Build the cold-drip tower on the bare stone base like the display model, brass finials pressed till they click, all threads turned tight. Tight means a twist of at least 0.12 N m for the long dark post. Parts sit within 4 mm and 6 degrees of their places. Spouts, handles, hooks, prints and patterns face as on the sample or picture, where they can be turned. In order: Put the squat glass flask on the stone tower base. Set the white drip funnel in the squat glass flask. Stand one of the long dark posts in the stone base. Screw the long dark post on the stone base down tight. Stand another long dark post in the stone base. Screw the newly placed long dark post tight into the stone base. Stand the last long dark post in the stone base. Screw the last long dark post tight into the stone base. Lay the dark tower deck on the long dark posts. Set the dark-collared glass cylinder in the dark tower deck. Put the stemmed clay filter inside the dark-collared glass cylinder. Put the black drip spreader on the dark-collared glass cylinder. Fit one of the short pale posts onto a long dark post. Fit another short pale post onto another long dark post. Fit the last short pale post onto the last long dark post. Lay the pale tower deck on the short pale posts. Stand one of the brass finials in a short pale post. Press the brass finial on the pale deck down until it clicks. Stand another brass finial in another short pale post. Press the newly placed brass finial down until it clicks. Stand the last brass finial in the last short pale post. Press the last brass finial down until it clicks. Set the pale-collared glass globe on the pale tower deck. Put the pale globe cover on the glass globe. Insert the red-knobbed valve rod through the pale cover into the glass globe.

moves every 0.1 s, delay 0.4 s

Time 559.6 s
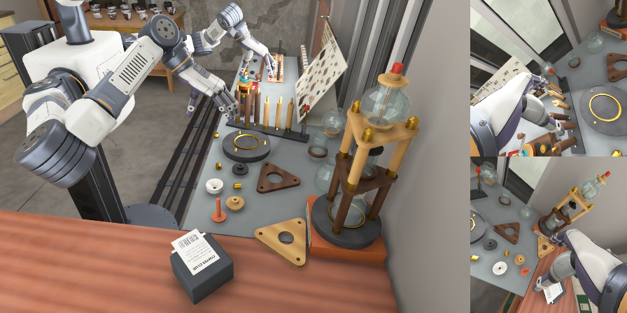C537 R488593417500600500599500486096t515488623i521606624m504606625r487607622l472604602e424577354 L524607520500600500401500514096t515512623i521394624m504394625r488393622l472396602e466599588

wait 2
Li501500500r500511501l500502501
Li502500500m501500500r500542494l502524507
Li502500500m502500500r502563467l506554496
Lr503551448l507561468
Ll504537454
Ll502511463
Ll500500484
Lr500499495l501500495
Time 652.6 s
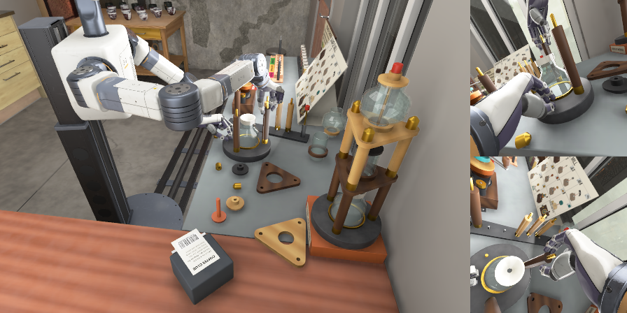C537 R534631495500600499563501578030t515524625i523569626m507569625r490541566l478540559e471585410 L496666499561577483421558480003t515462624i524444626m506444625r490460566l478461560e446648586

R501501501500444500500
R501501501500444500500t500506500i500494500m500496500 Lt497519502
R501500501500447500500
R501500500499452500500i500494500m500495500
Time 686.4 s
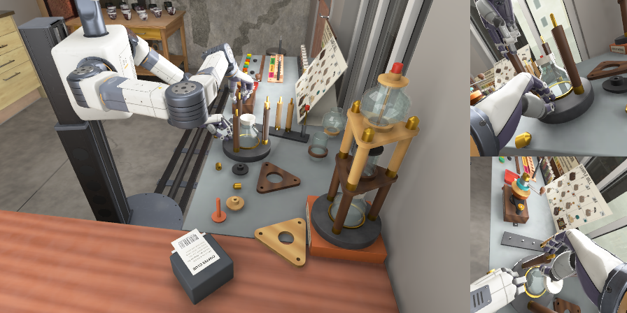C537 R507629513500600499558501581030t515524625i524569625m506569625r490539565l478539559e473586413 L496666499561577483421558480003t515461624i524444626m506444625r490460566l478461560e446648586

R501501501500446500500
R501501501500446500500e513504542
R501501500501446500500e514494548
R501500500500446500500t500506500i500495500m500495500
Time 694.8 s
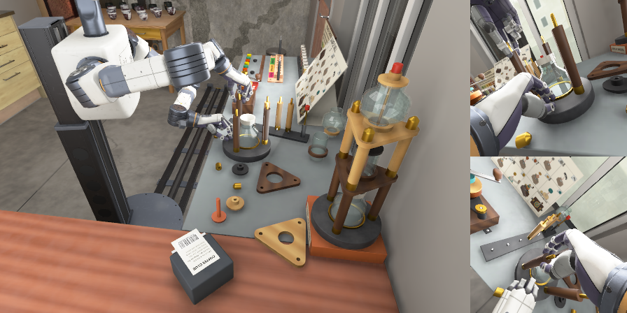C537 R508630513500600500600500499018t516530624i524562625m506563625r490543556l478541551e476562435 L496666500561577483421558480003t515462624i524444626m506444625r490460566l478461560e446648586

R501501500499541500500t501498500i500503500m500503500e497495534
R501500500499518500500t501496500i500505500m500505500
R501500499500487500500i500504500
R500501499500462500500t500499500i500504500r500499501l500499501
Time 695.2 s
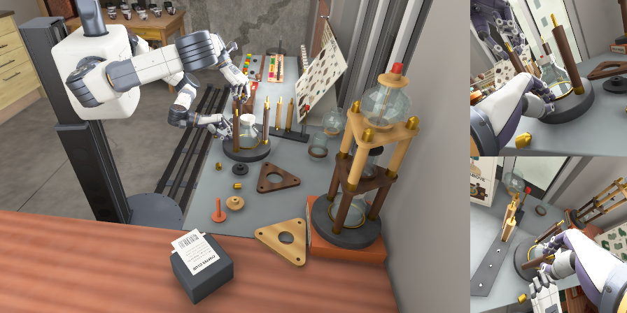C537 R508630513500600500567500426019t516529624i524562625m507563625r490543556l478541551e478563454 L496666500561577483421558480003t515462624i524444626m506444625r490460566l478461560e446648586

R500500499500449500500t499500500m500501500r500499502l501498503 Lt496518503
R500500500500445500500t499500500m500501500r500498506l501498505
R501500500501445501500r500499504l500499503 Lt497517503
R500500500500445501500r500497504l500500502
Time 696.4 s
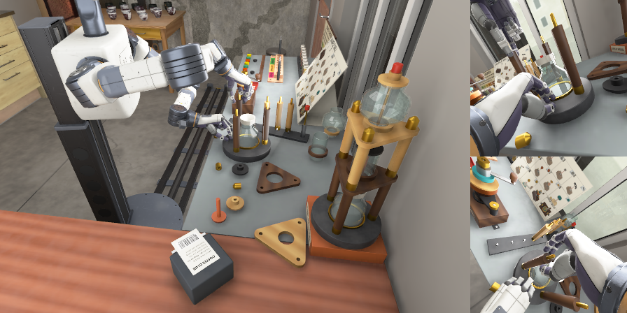C537 R508630513500600499586500552029t515524624i524569625m507569625r490539564l478539557e472566419 L496666499561577483421558480004t515462623i524444626m506444625r490460566l478461560e446648586

R501501500500459501500
R501501501500458500500
R501502500500453500500e513527520
R502501500500448500500
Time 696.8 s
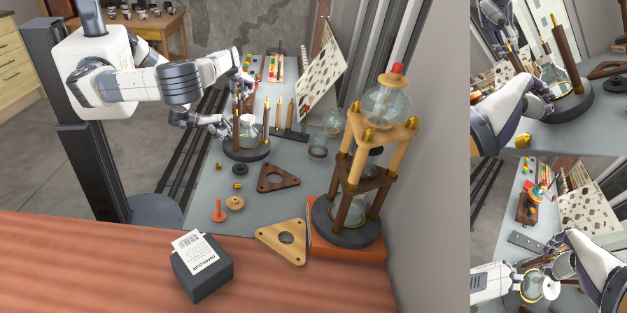C537 R508630513500600500542500591029t515524624i524569625m507569625r490540566l479539559e472573414 L496666499561577483421558480003t515462624i524444626m506444625r490460566l478461560e446648586

R501500500500445500500 Lt497517502
R501501501500445500500e515511548 L500506501
R501501500500445500500
R501501500499444500500t500505500i500496500m500496500
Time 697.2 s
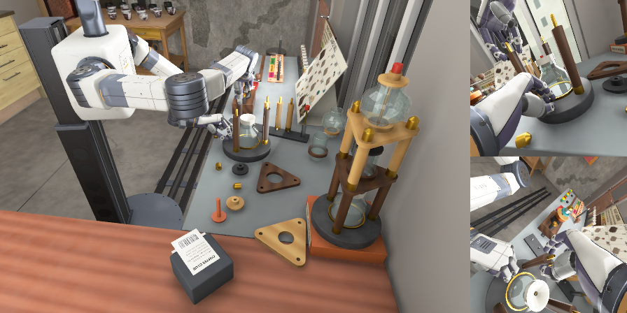C537 R508630513500600499482501598030t515524624i524569625m507569625r490540566l479539559e476583421 L496666499561577483421558480003t515461625i524444626m506444625r490460566l478461560e446647586

R501501500499444500500e505497557 Lt497517503
R501500501499449500500i500496500m500496500
R501500500499468500500t500504500i500495500m500496500
Rt500499500m500496500 L500505500
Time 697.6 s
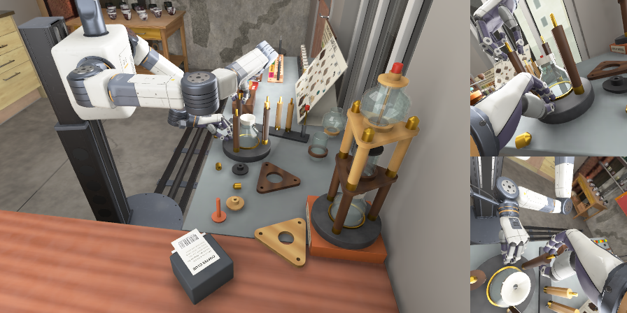C537 R508630513500600501414500551028t515525624i524568625m507568625r490540566l479539559e481586441 L496666499561577483421558480003t515462624i524444626m506444625r490460566l478461560e446647586

Ri500498500m500496500
R501500499499500499500t500505498i499499499m500499499
Rt501513497i499496499m499497498r500500497l500500498
R502501500499514499500t502519495i498493498m499494497
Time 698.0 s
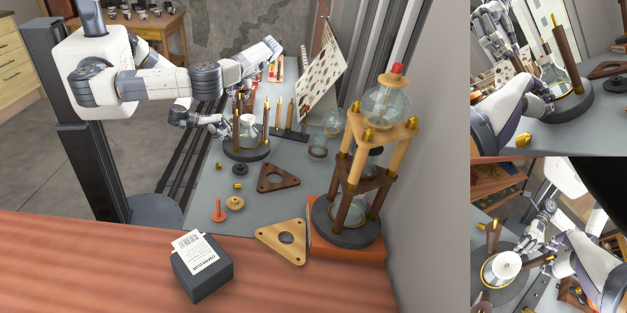C537 R508630513499600501400499506020t515528625i524563625m507564625r490540566l479539559e482585455 L496666500561577483421558480003t516462624i524444626m506444625r490460566l478461560e446648586

R501501500500536499500t501515496l501500497e500500466
R501501499501553500500r500500497
R501501499501558500500l501500498e493499440
R501501500501559500500t501515496i499491497m500492497r500500497l500500498 Lt497517502
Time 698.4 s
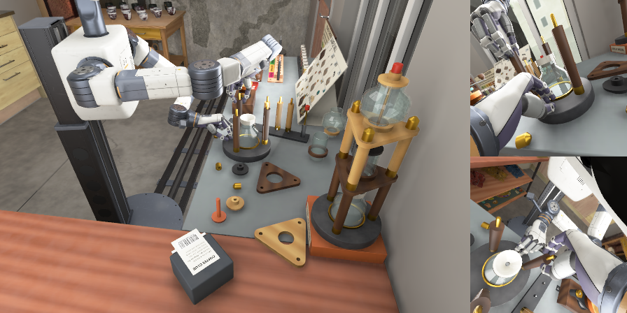C537 R508630513500600500400500506019t515529624i524563625m506563625r491540565l479539558e482585454 L496666500561577483421558480003t515462624i524444626m506444625r490460566l478461560e446648586

R501501500500559500500r499500497l500500498
R501501499501557500500l500500498e484486452
R501501500501553499500t501516495r500501497l500501498
R501500500501550499500e484466473
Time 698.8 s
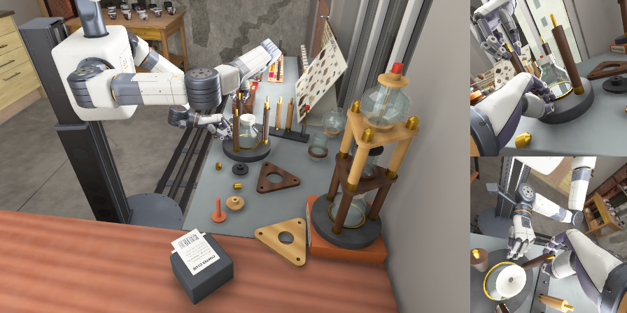C537 R508630513500600499428501569018t515530624i523563625m506563625r491540562l480539555e480585432 L496666499561577483421558480003t515462624i524444626m506444625r490460566l478461560e446648586

R501500500501545500500 L499506500t497516503
R501501500501542500500r499501499l500501499
R501501500500539500500e491463503
R501501499500538500500e494468508
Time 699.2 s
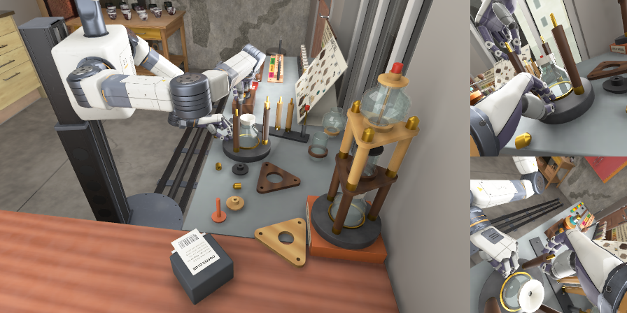C537 R508630513500600499504501600017t515530624i524563625m506563625r490541558l479540553e474577416 L496666499561577483421558480004t515462623i524444626m506444625r490460566l478461560e446648586

R501501500500538500500r500501499l500501499e499484510
R501501500500540500500
R501501500500544500500
R501501500500549500500
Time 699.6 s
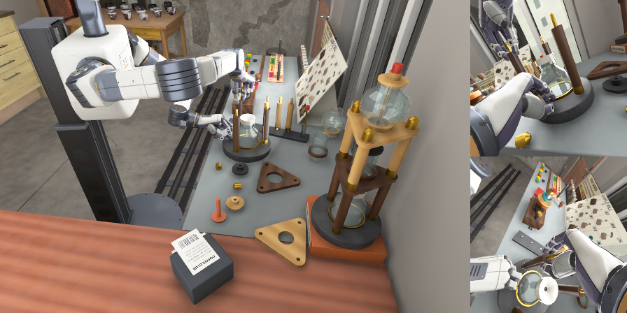C537 R508630513500600500551500586017t515530624i524563625m506563625r490541557l478541552e470563416 L496666499561577483421558480003t515462623i524444626m506444625r490460566l478461560e446648586

R501501500500554500500e509487543
R502501500500557500500
R502501499500558500500e508492555
R502501499500559500500
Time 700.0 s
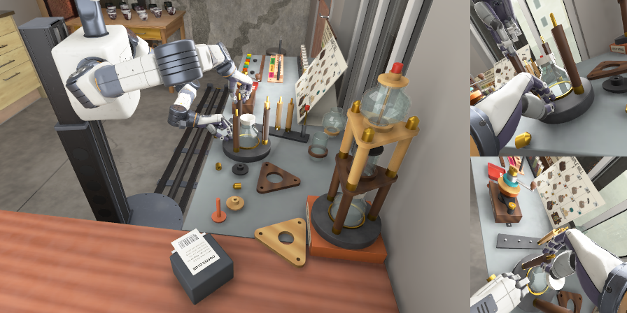C537 R508630513500600500589500545017t515531624i524563625m506563625r490542556l478542551e472559424 L496666499561577483421558480003t515462623i524444626m506444625r490460566l478461560e446648586

R501501499500559500500e505503552
R501501499500560500500t501513496i499494498m500494497r500501500
R501501499499559500500t500505499i500498499m500498499e503512543
R501501499499556500500t500499500i500501500m500501500r500499500e501511537 Lt497516504
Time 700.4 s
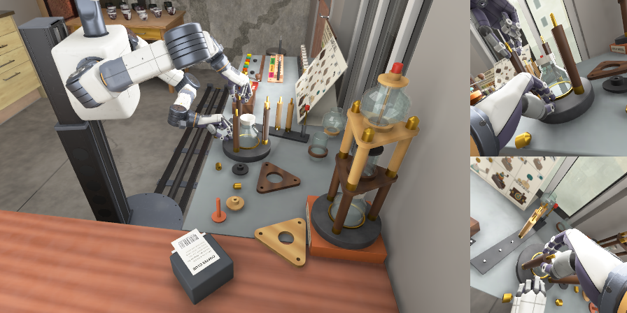C537 R508630513500600500595500469017t515530624i524562625m506563625r490542556l478542551e475556444 L496666499561577483421558480003t515462624i524444626m506444625r490460566l478461560e446648586

R501501500500538500500t500497500i500503500m500503500r500499500e498503526
R501501500500514500500t500496500i500505500m500505500
R501500499500483500500e496488494
R501500499500458501500i500503500r500500501l500499501 Lt497517502
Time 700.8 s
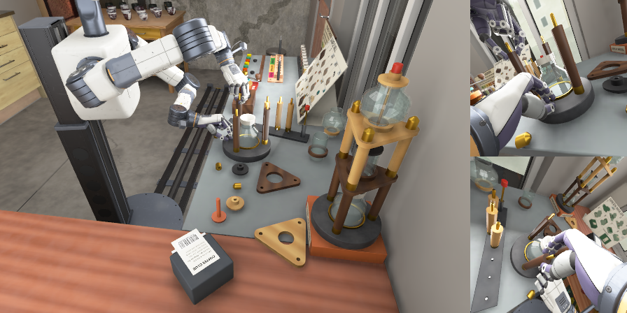C537 R508630513500600500542500409019t515529624i524562625m506563625r490543556l478542551e476560462 L496666499561577483421558480003t515462624i524444626m506444625r490460566l478461560e446648586

R500500499500445501500i500502500r500498503
R500500500500441500500r500499506l501498505
R501500500500441500500t501500500l500499503 L500505501
R500500500500442500500r500500503l501499506 L500505501t498517503
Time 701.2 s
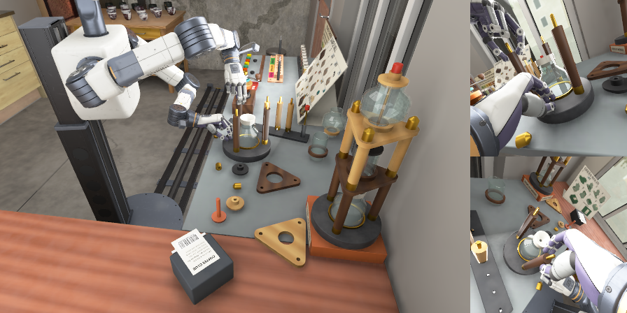C537 R508630513500600499536499407027t514525624i524567625m506568625r490542556l478542551e475556461 L496666499561577483421558480002t515461625i524444626m506444625r490460566l478461560e446648586

R500501499501442500500r500500502e494504444
R500500499501442501500r500500502l501499504 L500506500
R501500499500444501500r500500502e491511449
R501500500500446500500r500500502 Lt497517503
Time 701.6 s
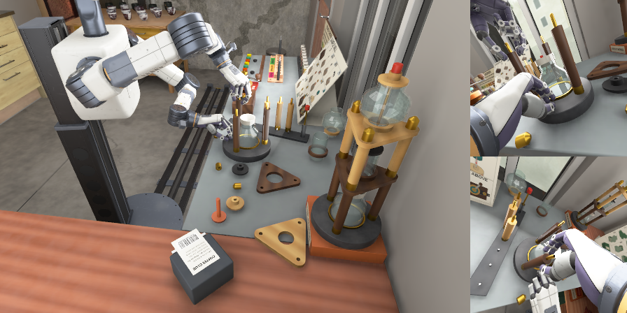C537 R508630513500600499592500462029t515525624i524569625m506568625r490540562l478540555e474554443 L496666500561577483421558480003t515461624i524444626m506444625r490460566l478461560e446648587

R502501500501452500500r500500502
R502501500501456501500
R502500499501460501500e498516482
R502501500501462500500
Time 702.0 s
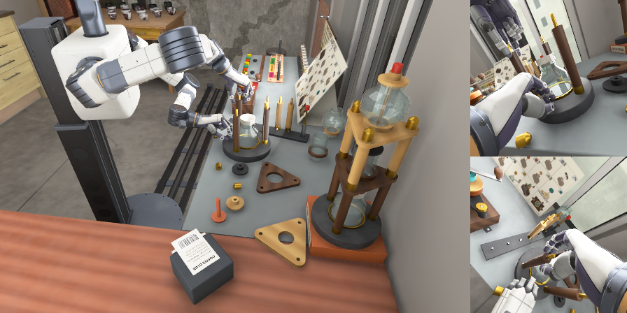C537 R507630513500600498589501546029t515525624i524569625m506568625r490540565l479539560e471558423 L496666499561577483421558480003t515461624i524444626m506444625r490460566l478461560e446648587

R502501500501461500500e507539491 Lt497518503
R502501500500460500500 Lt497518502
R502501499500458501500
R501500500500453500500
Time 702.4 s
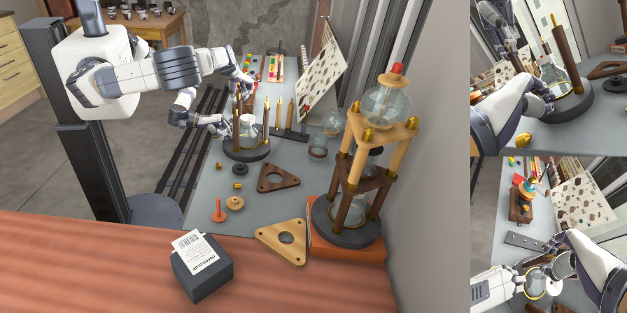C537 R507630513500600499555501584029t515525624i524569625m506568625r490540566l479539560e470565415 L496666499561577483421558480003t515462624i524444626m506444625r490460566l478461560e446648586

R501501500500449500500 L500505501
R501501500500445500500e516518540
R501501501500443500500
R501501501500441500500e513503556 L499506500
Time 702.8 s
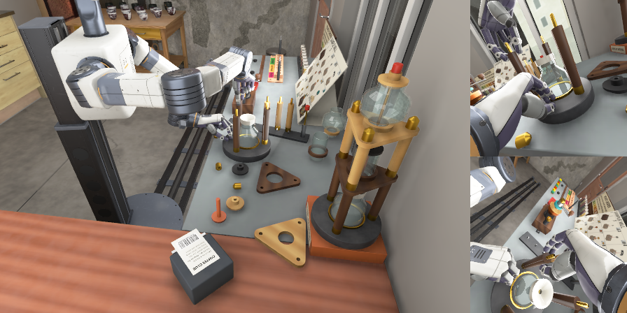C537 R508630513500600499501501600029t515525624i524569625m506568625r490540566l479539560e475580417 L496666499561577483421558480003t515462624i524444626m506444625r490460566l478461560e446648586

R501501501499441500500t500505500i499496500m500496500 Lt497516503
R501500500499441499500
R501500501499450500500e502495552
R501501500499470500500t500504500i500496500m500496500
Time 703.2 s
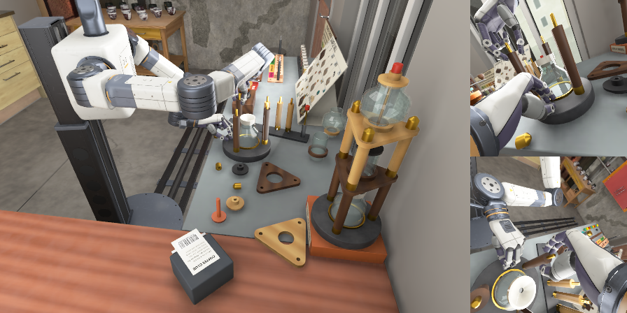C537 R508630513500600500432500574029t515525624i524569625m506568625r490540566l479539560e481586435 L496666500561577483421558480004t515463624i524444626m506444625r490460566l478461560e445647586

Rt500499500
Ri500501501m500496501 Lt497516504
R501500499499500499500t500506499i500499500m500499500
R501501500499501499500t501513496i499496498m500497498r500500497l500500498 Lt497516503
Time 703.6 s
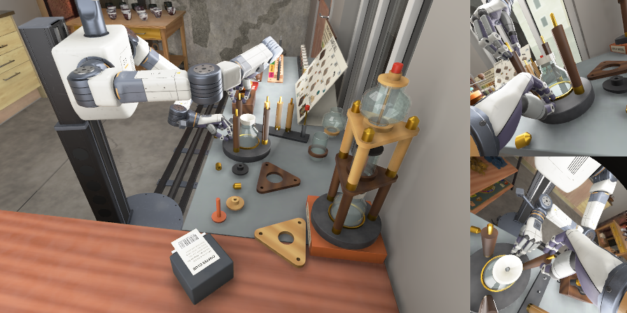C537 R508630513499600501400499509022t515528625i523565625m506565625r490540566l479539560e482585454 L496666499561577483421558480004t515462623i524444626m506444625r490460566l478461560e446648586

R502501499499518499500m500496497
R502501499500541499500t500508498i500497499m500497498r500500497l501500497e500501461
R501500498501556500500t500509498i500496499m500496498r500500497l501501497
R501500499501559500500t500510498i499495499m500494498r500500497
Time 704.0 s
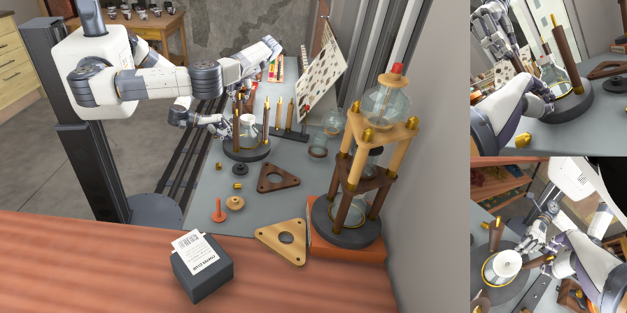C537 R508630513500600500400500505020t515528625i524564626m506563626r490540566l479539560e482585455 L496666499561577483421558480003t515461625i524444626m506444625r490460566l478461560e446648586

R501500499501560500500t501512497i499494499m500493498r500500497l500500498e488497440
R501500500500561500500t502514496i499493498m500492497r500500497l500500498 Lt497517503
R501500499501557500500t502515496i499492498l500500498e483482453
R501501500501553499500m500491497r500501497l500501498
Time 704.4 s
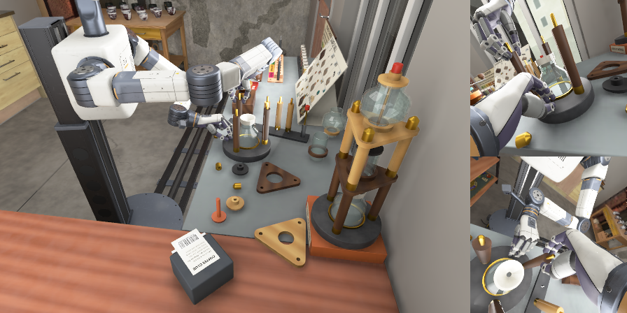C537 R508630513501600499418501557019t514530624i524564625m506564625r490540562l479539556e481586437 L496666499561577483421558480003t515461624i524444626m506444625r490460566l478461560e446648586

R501500500501548499500l500501498e484464475 Lt497518503
R501500500501544499500
R501501500501541500500t502515495m499492497r499501499l500501499
R501501500501539500500
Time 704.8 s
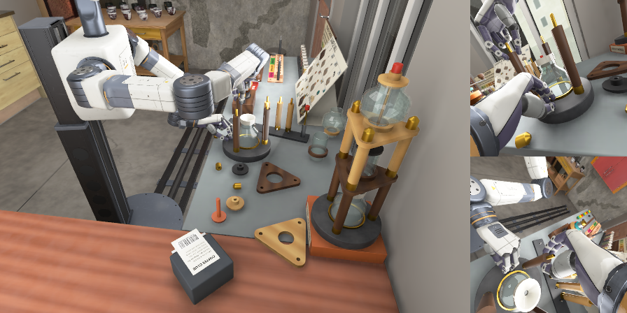C537 R508630513500600499483501599018t515531624i524564625m506564625r491540559l479540553e475580418 L496666499561577483421558480003t515461624i524444626m506444625r490460566l478461560e446648586

R501501500500538500500
R501501500500538500500r500502499l500501499e500486510
R501501500500541500500
R501501500501546500500
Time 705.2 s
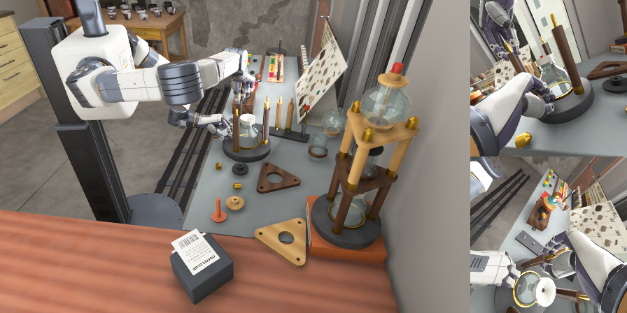C537 R508630513500600499543500591018t516531624i524563625m506563625r490541557l479541552e470565415 L496666499561577483421558480003t515462624i524444626m506444625r490460566l478461560e446648586

R501501500500552500500
R501501500500557500500e510487547
R502501500500559500500
R502501500500559500500e507493556 Lt498518502
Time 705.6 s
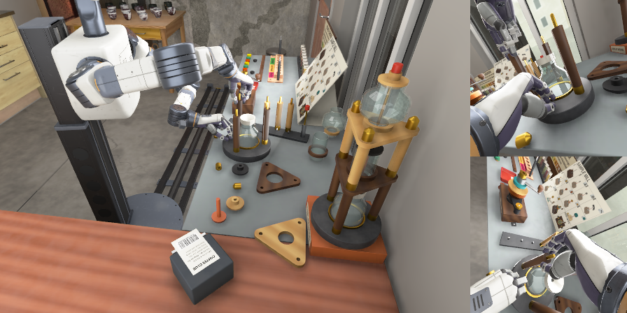C537 R508630513500600499583500556017t516531624i524564625m506563625r490543556l478542551e471560422 L496666499561577483421558480003t515462624i524444626m506444625r490460566l478461560e446648586

R502501499500560500500
R502501499500560500500
R501501499500560500500t500512496i499495498m500496498e504510546 L500505500t497518503
R501501499500561500500t500505499i500499499m500499499
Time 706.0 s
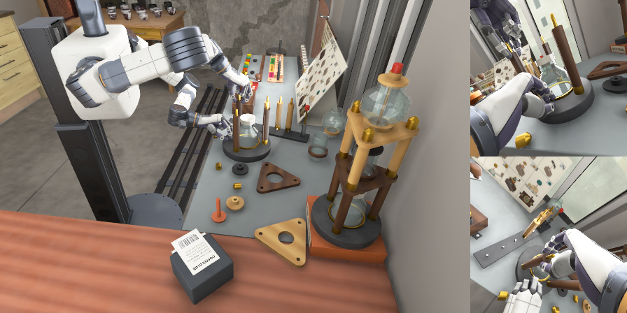C537 R508630513500600500598500482017t516530624i524563625m506562625r490543556l478542551e475556441 L496666499561577483421558480003t515462624i524444626m506444625r490460566l478461560e446648586

R501501500500556501500t500499500i500502500m500501500e500510536
R501501500500537501500t501498500i500504500m500503500 Lt496517503
R501500500500512500500t501496500i500505500m500505500
R501501499500480500500e497488493
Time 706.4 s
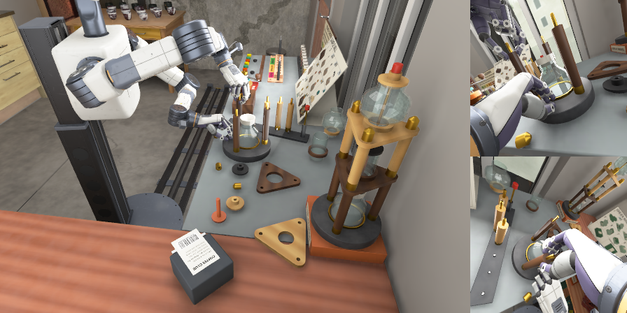C537 R508630513501600500553499415018t515529624i524563625m506562625r490543556l478542551e477560459 L496666500561577483421558480004t516462623i524444626m506444625r490460566l478461560e446648586

R501500499500456501500
R500500499500443501500t500499500m500502500r500498504l500498503
R500500500500441501500t499500500l500499503 Lt496516504
R500501500500441500500t499500500r500498507l501498506
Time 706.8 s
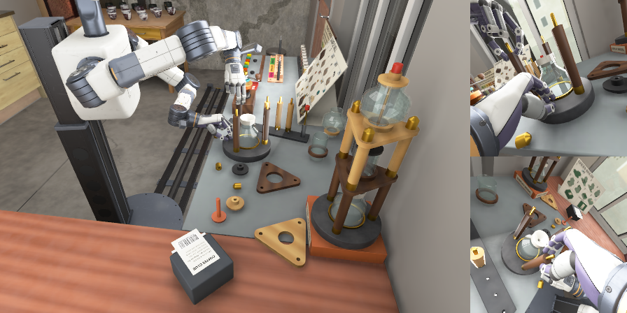C537 R508630513501600499523499403027t516525624i524568625m506567625r490543556l478542551e476560464 L496666499561577483421558480004t515462623i524444626m506444625r490460566l478461560e446648586

R500500500500441500500i499501501m500501501r500500504l501499503
R500500500500441501500r500500502e494502444
R501500499500441501500r500500502l500500502 Lt497517502
R501501499501443501500e490511448
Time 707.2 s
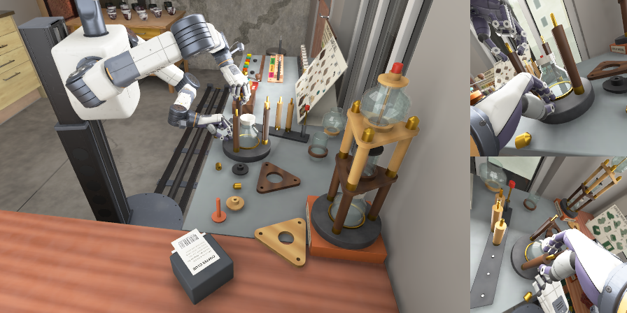C537 R508630513500600499586499449029t515525624i524568625m506569625r490541560l478541554e475555448 L496666499561577483421558480003t515462625i524444626m506444625r490460566l478461560e446648586

R501501499501445500500r500500502 L500506501
R501500500501451500500r500500502l500500502 L500505501
R502500500501457500500
R502501500501461501500r500499501
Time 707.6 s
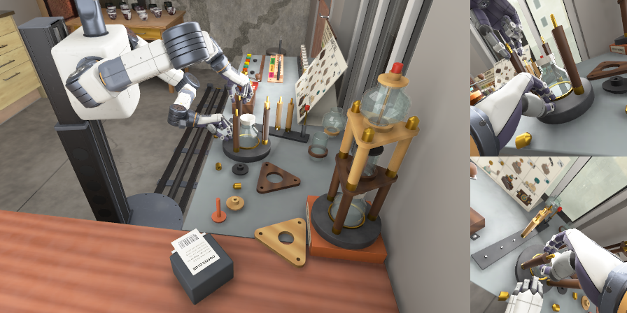C537 R507630513500600499598500519030t515525624i523569626m506570626r490541563l478540557e472557427 L496666499561577483421558480003t515461625i524444626m506444625r490460566l478461560e446648586

R502501500500462501500l501499501 Lt497517502
R502500500500462500500e506533492
R502501500500461500500
R501502499500459500500
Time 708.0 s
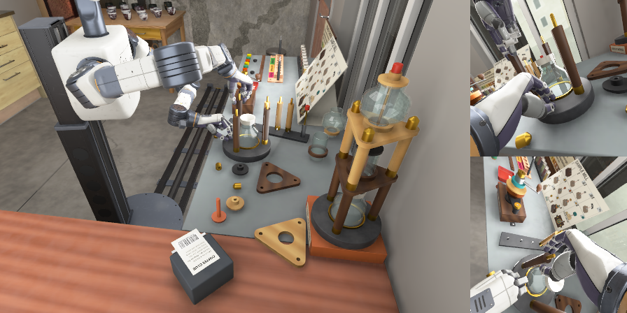C537 R507630513501600499566500575030t515525624i523569626m506570626r490541565l478540559e470564416 L496666499561577483421558480003t515462624i524444626m506444625r490460566l478461560e446648586

R501501500500455500500
R501500500500450500500
R501500500500445500500e517519540 Lt497516503
R500501501499442500500 L499506500
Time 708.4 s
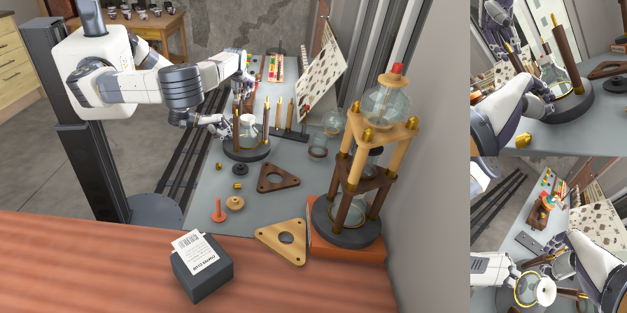C537 R508630513500600500519500598030t515525624i523569626m506570626r490540566l479539560e473577415 L496666500561577483421558480004t515463624i524444626m506444625r490460566l478461560e445648586

R500501501499440500500e515506558
R501501501499441500500t500504500i500494500m501494500 L500505501t497516503
R501501500499440500500e506495561
R501500500499447500500t500504500i500494499m500494499
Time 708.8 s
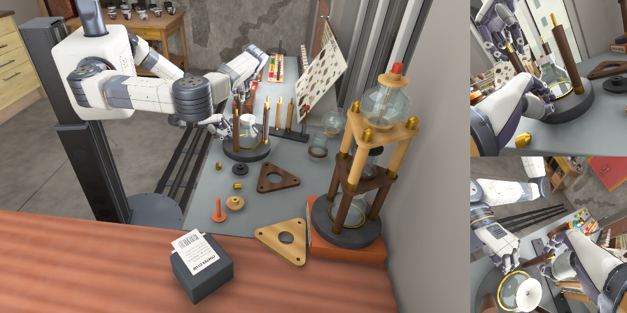C537 R508630513500600500451500587030t515525624i523569626m506570626r490540566l479539560e479586429 L496666499561577483421558480004t515462623i524444626m506444625r490460566l478461560e446648586

R501499500499467500500t500504500i500494499 Lt496515503
Rt500499500i500496500m500499500
Rt500505498i500497499m500497499l500500499
Rt500511497i499495498m500495498r500500497l500500497
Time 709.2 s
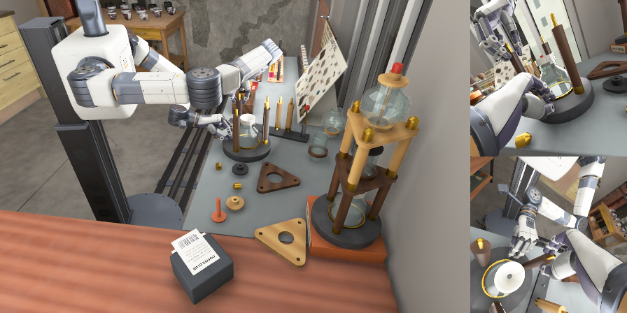C537 R508630513500600501403500524022t515528624i523564626m507565626r490540566l479539560e482585451 L496666499561577483421558480004t515462623i524444626m506444625r490460566l478461560e446648586

Rt501513497m500494498l501500497
R502500500499502499500t501515496i499494498m500492497r500500497
R501500500500506499500i499493498r500500497l501501497
R501500500500511500500t502516495i499492497m499490496
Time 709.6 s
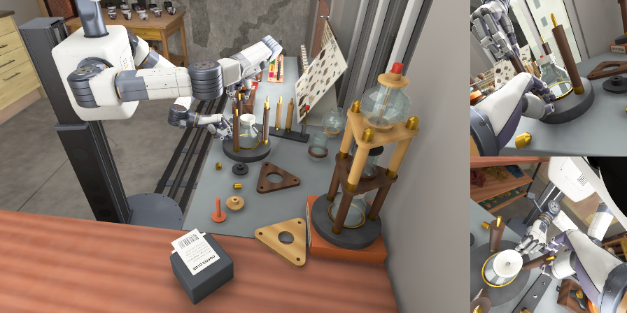C537 R508630513500600500400500505020t515528624i524562625m506564625r490540566l479539559e482585455 L496666499561577483421558480003t515462624i524444626m506444625r490460566l478461560e446648586

R501500500500515500500t502517495i498491497r500500497l500500498
R501500500500522500500r500500497l500500498
R501500500500529500500t502518494i498491497m500489496l500500498e498501470 Lt497514503
R501500500501540500500t502520493i499489496m500488495r500501498l500501498
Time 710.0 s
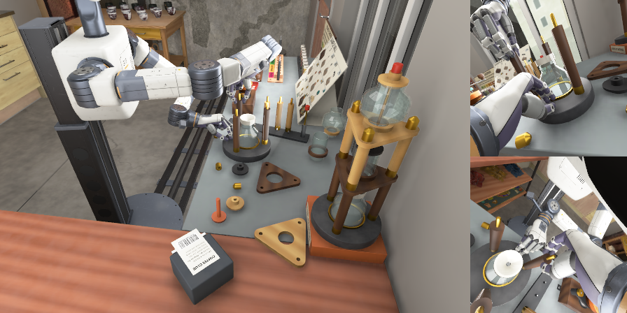C537 R508630513500600500401501513018t515530624i524562625m507563625r490540561l479540555e482585453 L496666499561577483421558480003t515462624i524444626m506444625r490460566l478461560e446648586

R501501500501551499500t502521493i499489497e493496448
R501501499501558499500t501521493r499501499l500501499
R501500499501560500500r499501499l500501499
R501500500501557500500e484484455 L500505500t497515503
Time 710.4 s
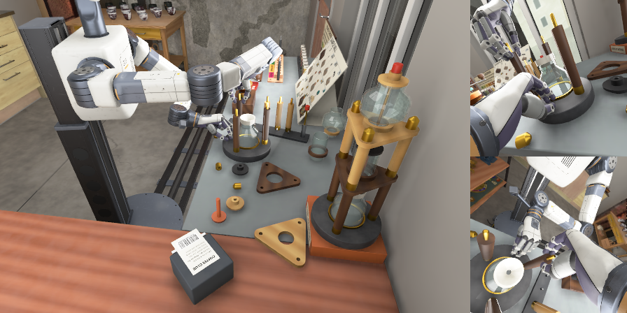C537 R508630513500600499409501542017t516530624i523562625m506563625r491540558l479540553e482586442 L496666500561578483421558480003t515462624i524444626m506444625r490460566l478461560e446648587

R501501500501553500500e484471466
R501500499501549499500r500501499l500501499 Lt497515503
R501500499501544499500e487464487
R501501500501540500500 Lt497516503
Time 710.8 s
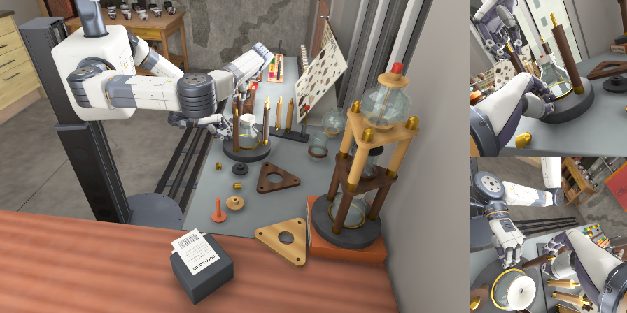C537 R508630513501600499466501594017t516530624i524561625m507563625r490541557l478541552e476583421 L496666500561578483421558480003t515461624i524444626m506444625r490460566l478461560e446648587

R501501500500538500500
R501500499500538500500e493461513
R501501499500539500500
R501501499500539500500
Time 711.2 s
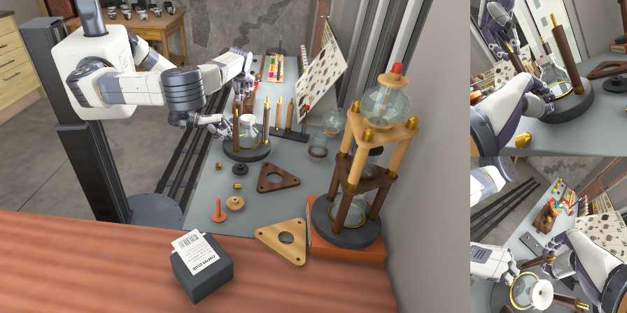C537 R508630513501600500536500593017t516530624i524561625m507563625r490542556l478542551e471569415 L496666499561577483421558480002t515461624i524444626m506444625r490460566l478461560e445648586

R501501499500537500500e502485523 Lt497517503
R502501499500534500500 L500506500t497517502
R501500499500529500500
R501500499500523500500
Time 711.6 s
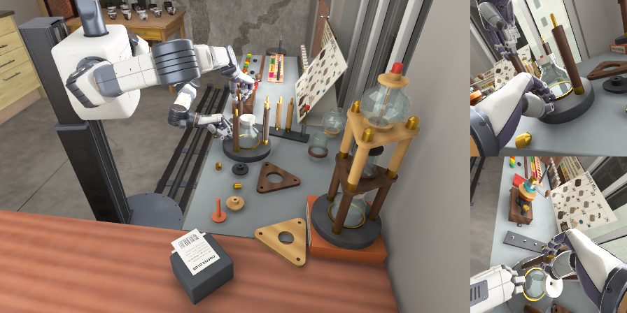C537 R508630513501600500574500567017t516530624i524561625m507563625r490542556l478542551e469557421 L496666500561577483421558480003t515461625i524444626m506444625r490460566l478461560e445648586

R501501499500520500500
R501500499500519500500e502493519 Lt497517503
R501500499500519500500
R501501499500519500500t504521493r500501500
